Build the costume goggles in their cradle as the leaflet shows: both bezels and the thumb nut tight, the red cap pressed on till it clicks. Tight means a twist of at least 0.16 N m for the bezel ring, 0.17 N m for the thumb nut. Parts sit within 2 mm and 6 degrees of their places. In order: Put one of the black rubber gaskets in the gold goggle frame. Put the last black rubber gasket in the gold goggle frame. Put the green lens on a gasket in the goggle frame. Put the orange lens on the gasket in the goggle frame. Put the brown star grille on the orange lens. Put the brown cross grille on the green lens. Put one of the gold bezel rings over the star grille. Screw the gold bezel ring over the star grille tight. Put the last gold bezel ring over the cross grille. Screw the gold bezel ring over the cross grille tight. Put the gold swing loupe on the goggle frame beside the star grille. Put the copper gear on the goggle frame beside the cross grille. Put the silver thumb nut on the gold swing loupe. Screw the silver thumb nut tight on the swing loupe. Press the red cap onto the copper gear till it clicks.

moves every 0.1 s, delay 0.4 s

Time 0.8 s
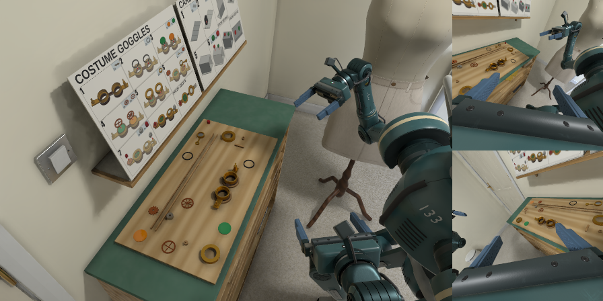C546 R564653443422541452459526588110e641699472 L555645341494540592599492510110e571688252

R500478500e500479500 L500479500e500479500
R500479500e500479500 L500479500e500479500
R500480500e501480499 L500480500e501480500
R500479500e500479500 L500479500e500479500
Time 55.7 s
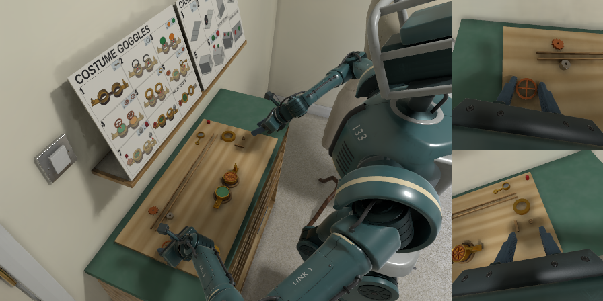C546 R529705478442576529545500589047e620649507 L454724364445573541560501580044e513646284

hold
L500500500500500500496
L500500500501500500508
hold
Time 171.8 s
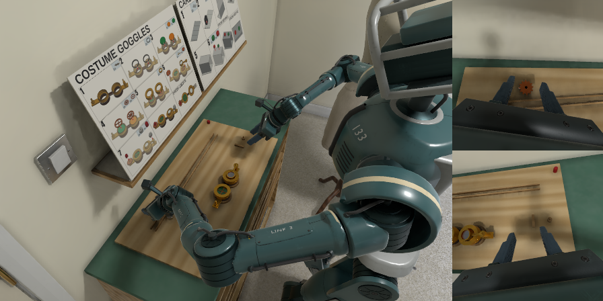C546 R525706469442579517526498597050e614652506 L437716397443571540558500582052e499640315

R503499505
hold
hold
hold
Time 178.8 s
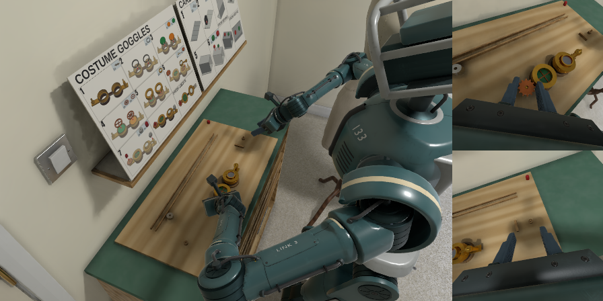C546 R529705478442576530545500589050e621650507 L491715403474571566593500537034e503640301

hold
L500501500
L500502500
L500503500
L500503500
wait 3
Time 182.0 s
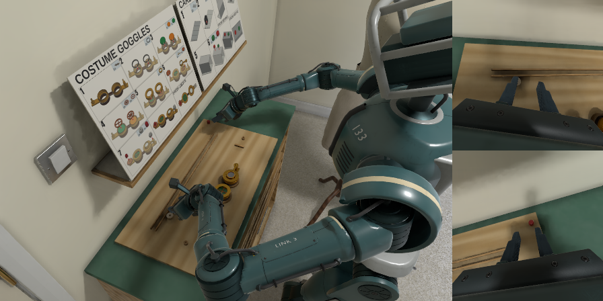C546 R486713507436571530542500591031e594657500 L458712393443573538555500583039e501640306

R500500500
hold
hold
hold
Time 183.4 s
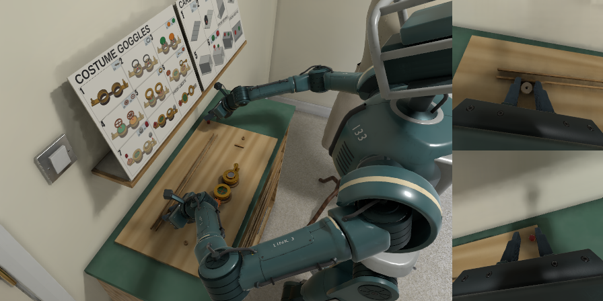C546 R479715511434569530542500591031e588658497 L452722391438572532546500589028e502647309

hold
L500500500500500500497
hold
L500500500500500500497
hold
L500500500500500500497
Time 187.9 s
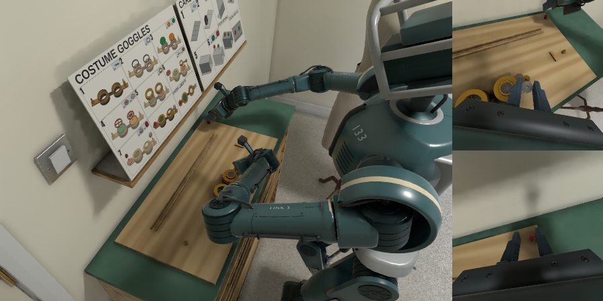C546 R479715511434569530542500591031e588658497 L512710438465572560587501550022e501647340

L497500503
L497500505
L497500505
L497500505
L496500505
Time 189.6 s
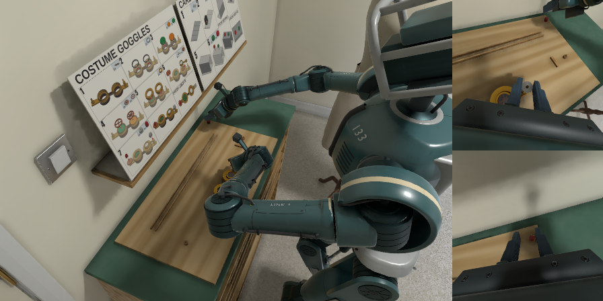C546 R479715511434569530542500591031e588658497 L508711443465571561587500550022e502647343

hold
L500503499499500499497
hold
hold
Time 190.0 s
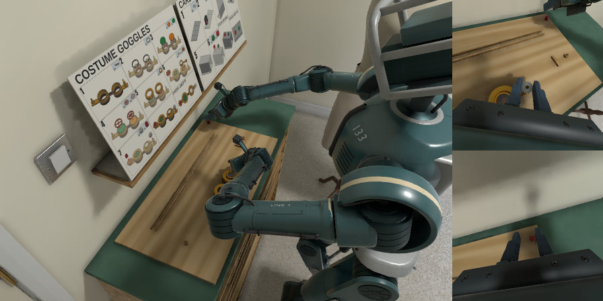C546 R479715511434569530542500591031e588658497 L508713443465571561587500550021e502648344

L500500500500500500500
hold
hold
hold
L500500500500500500510
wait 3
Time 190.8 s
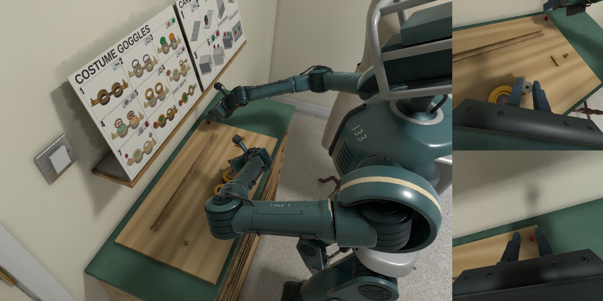C546 R479715511434569530542500591031e588658497 L508713443465571561587500549021e502648343

hold
L500495500497500499500
L500490499495500497500
L500490499491500495500
L500496498487500493500
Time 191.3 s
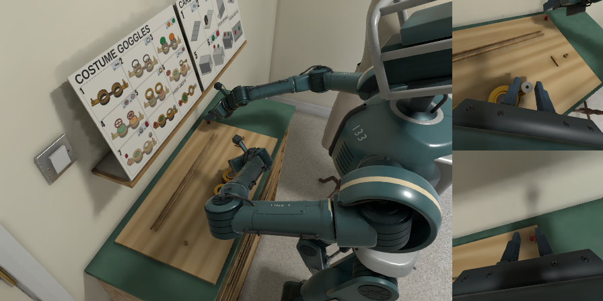C546 R479715511434569530542500591031e588658497 L508713443465571561587500549031e502648343

L501499499484500492500
L501500498483500491500
L501500498484500491500
L501500498484500491500
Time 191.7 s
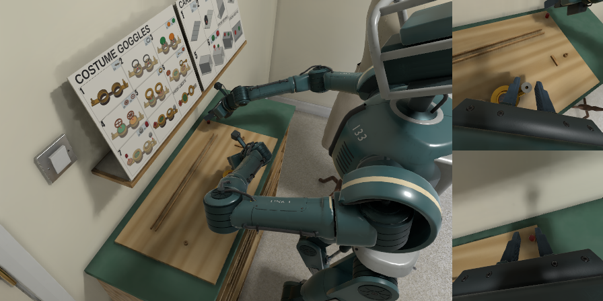C546 R479715511434569530542500591031e588658497 L508710443468577556587500550031e501643345

L501500499484500491500
L501500499484500491500
L501500498484500491500
L501501498484500492500
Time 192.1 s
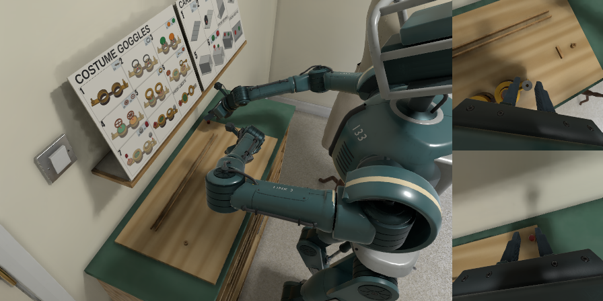C546 R479715511434569530542500591031e588658497 L508710442479591537587500550031e502636353

L501500499486500493500
L501500499490498494500
L500500499494482496500
L500500500498462499500
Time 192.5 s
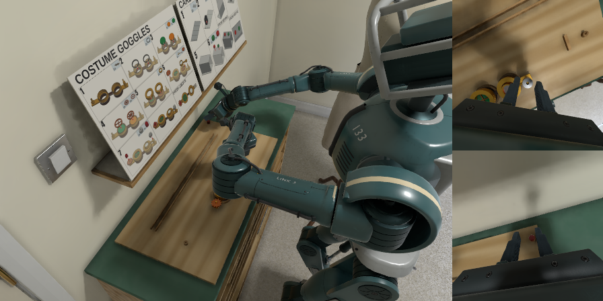C546 R479715511434569530542500591031e588658497 L508710441491599515587500550031e505635362

L500500500499449500500e500499500
L500501500500446500500
L500500500500446500500
L500500500500445500500e500501501
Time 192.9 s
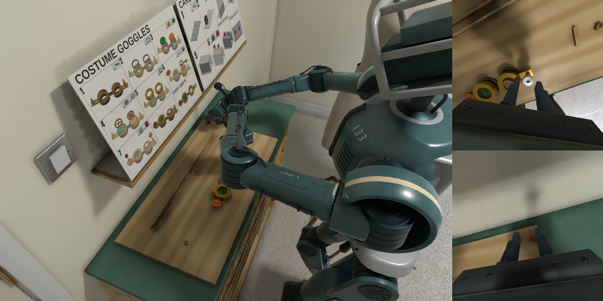C546 R479715511434569530542500591031e588658497 L509710441501600499582500558031e509636369

L500500500499445500500
L500500500499445500500
L500501500499445500500e500499500
L500500500499446500500
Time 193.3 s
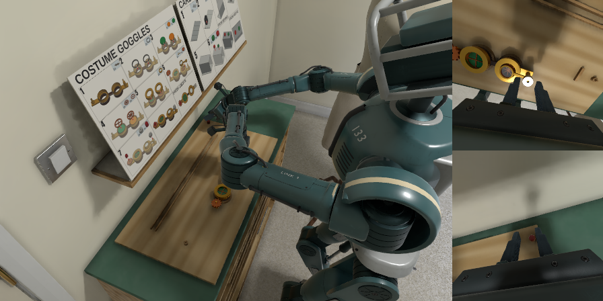C546 R479715511434569530542500591031e588658497 L509710441501600500520500598031e509637368

L500500501500446500500
L500500500500445500500e499500499
L500500500500445500500
L500500500499445500500
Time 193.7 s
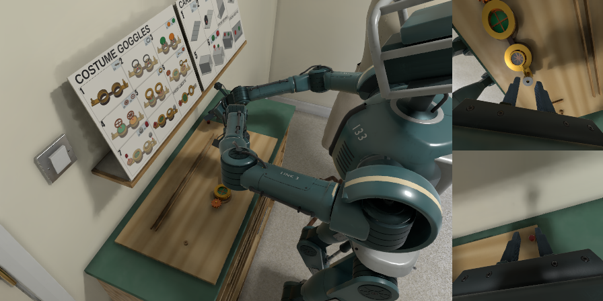C546 R479715511434569530542500591031e588658497 L509710441501600500444501583031e509637368

L500500500499446500500e500499499
L499500500500445500500
L500500500500445500500
L500500500500446499500e500500500
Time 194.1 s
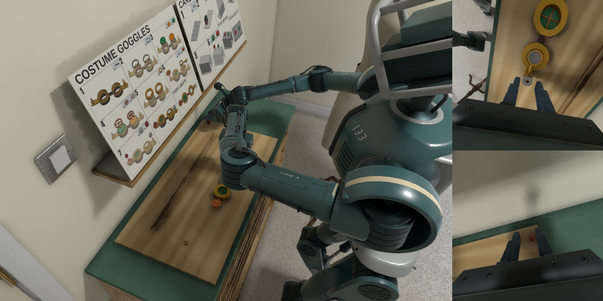C546 R479715511434569530542500591031e588658497 L509710441501600501404501529031e509636368

L500500500499446500500
L500500500499445500500
L500500500500445500500e500502501
L499500500500445500500
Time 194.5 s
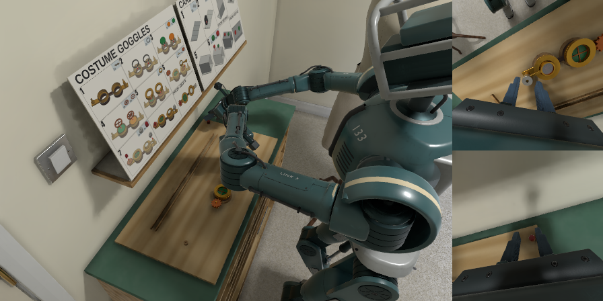C546 R479715511434569530542500591031e588658497 L509710441500600501417500444031e509637368

L500500500500446500500e500500501
L501500500500446500500
L500499500500445500500e500499501
L500500499499445500500
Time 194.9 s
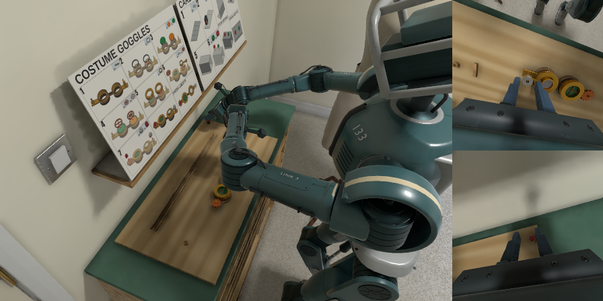C546 R479715511434569530542500591031e588658497 L509710441500600500482500402031e509637368

L500500500499445500500
L500500500500447500500e500500501
L500500500500464500500
L500500500500484500500
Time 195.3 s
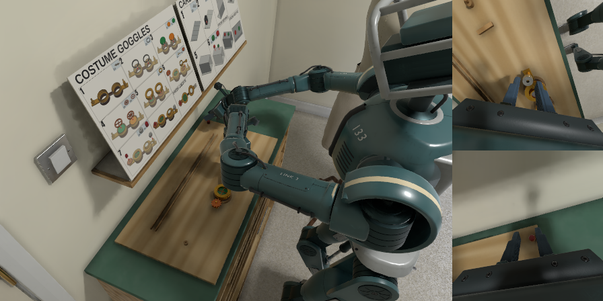C546 R479715511434569530542500591031e588658497 L509710441499600500556500417031e509637368

hold
L500500500
hold
hold
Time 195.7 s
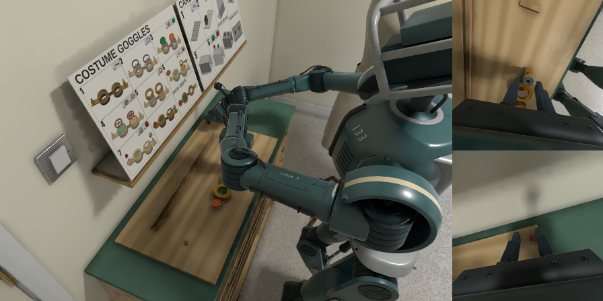C546 R479715511434569530542500591031e588658497 L509710441499600499596500473031e510637368

L500503502
L500507504501500499500
L501508503
L500506501
hold
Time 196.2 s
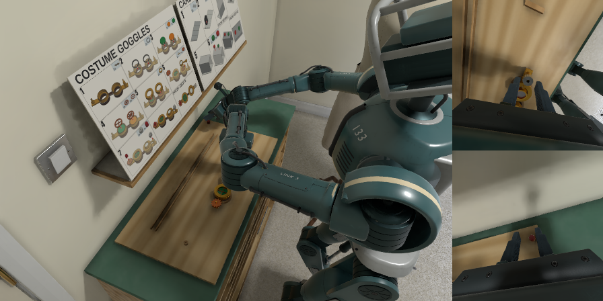C546 R479715511434569530542500591031e588658497 L509710441500600499597500476031e510638368

hold
hold
L500500500500500500488
hold
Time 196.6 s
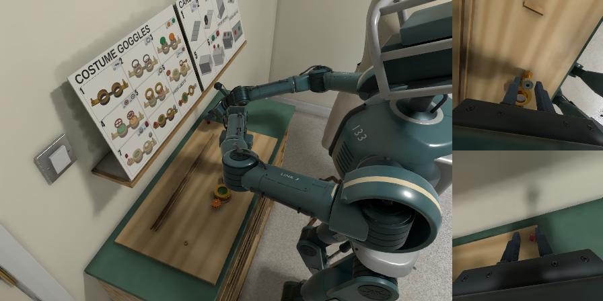C546 R479715511434569530542500591031e588658497 L509712442501600500597499476031e510639369

hold
hold
L500500500500512500500
L500500500500534500500
L500500500501551501500e499498500
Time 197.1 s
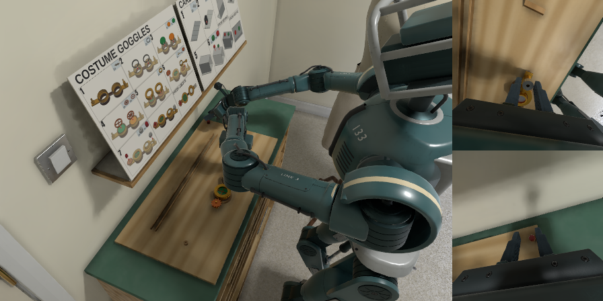C546 R479715511434569530542500591031e588658497 L509713442501600500597499476022e511640369

L500500501501557501500
L500500501501558500500
L500501501500558500500e501498500
L500501500501557500500
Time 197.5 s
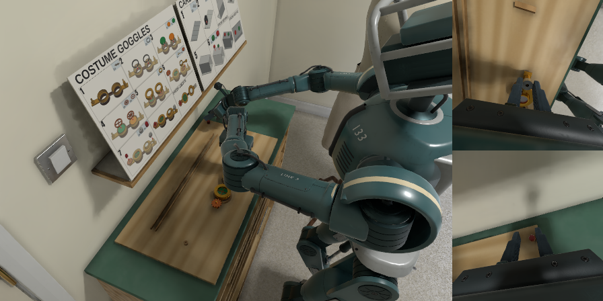C546 R479715511434569530542500591031e588658497 L509713442501600500590499456021e511640369

L500501500501557500500
L500501501501558500500e500499500
L500501501501557500500
L500501502501558500500
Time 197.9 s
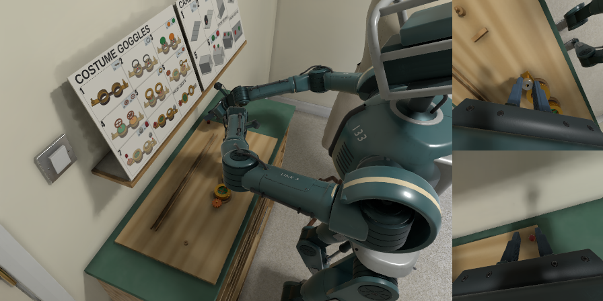C546 R479715511434569530542500591031e588658497 L509713442500600500528500404021e511639369

L500500502501558500500e500498500
L501500502501557500500
L501500502502558500500
L502500503502558500500
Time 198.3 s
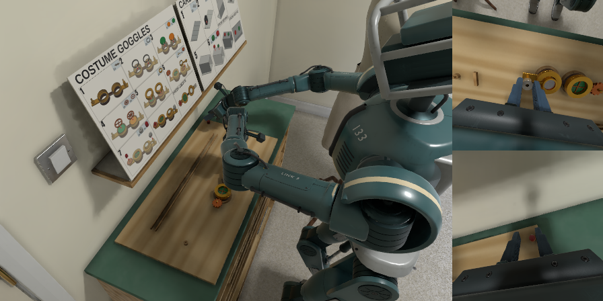C546 R479715511434569530542500591031e588658497 L509713441501600500449500414021e510639369

L502500503501559500500e501497501
L502500503501558500500
L502500502501557499500
L502500502501558499500e501499501
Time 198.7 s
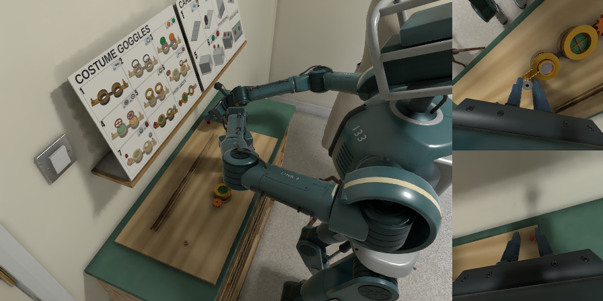C546 R479715511434569530542500591031e588658497 L509713441501600499402500479021e510639369

L502500502501557500500
L502500502501557500500
L502500501501558499500
L502500501501558499500e500499501
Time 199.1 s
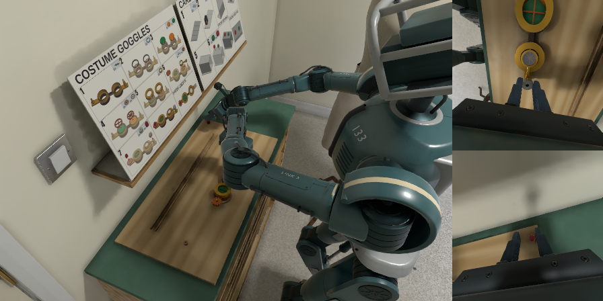C546 R479715511434569530542500591031e588658497 L508713441500600499419501559021e511639370

L501501501502557499500
L501501501502558500500
L501501501501557500500e500499501
L501501500501557500500
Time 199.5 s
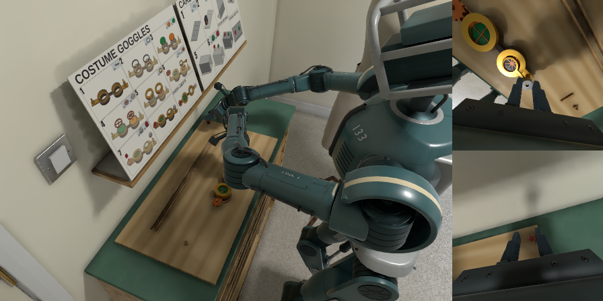C546 R479715511434569530542500591031e588658497 L509713442500600499489501599021e511638370

L501501500501557500500
L501501500501546500500
L500501500500524500500
hold
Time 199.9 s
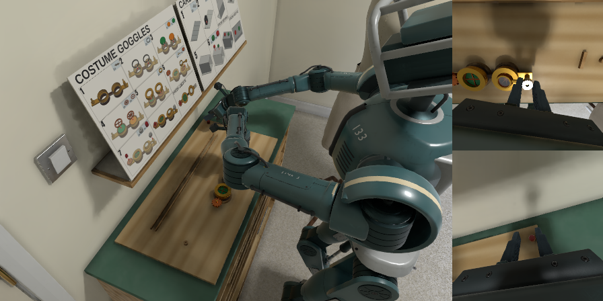C546 R479715511434569530542500591031e588658497 L509713442500600500566500575021e511638370

hold
hold
L500501500500500500510
hold
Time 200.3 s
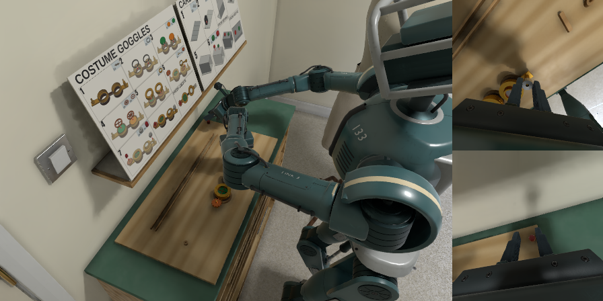C546 R479715511434569530542500591031e588658497 L509713442500600500597500524021e511638370

hold
hold
L500499500500488500500e499495500
L500499500500466500500
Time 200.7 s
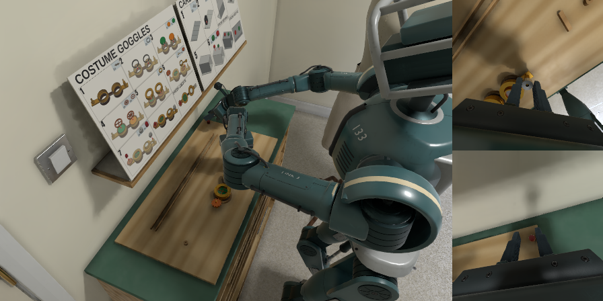C546 R479715511434569530542500591031e588658497 L509713442500600500597500523027e511638370

L500500500500450500500
L500500500499444500500
L500500500499443500500e501500501
L500500500500443500500
